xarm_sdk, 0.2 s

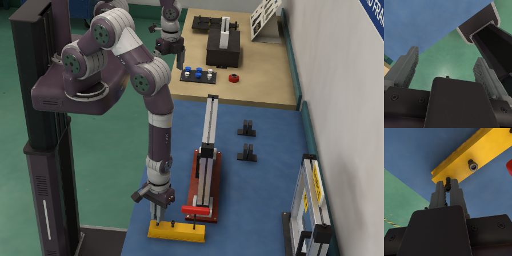R 299 -313 76, 0 0 -100, 86 -52 0, 11. L 274 162 363, -2 -2 -100, -74 -67 3, 94. Base. Camera 424 -1462 1191, -2 83 -55, 100 7 6
right.set_servo_cartesian([299.4, -312.7, 75.7, -180.0, 0.1, 58.9])
right.set_gripper_position(102)
left.set_servo_cartesian([273.7, 162.0, 362.8, 178.4, -0.4, -47.6])
left.set_gripper_position(847)
base.move(0.0, 0.0, 0.0)

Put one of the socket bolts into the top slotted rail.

right.set_servo_cartesian([299.0, -304.7, 120.7, -181.2, 2.1, 58.4])
right.set_gripper_position(3)
left.set_servo_cartesian([273.4, 161.9, 363.1, 178.4, -0.5, -47.6])
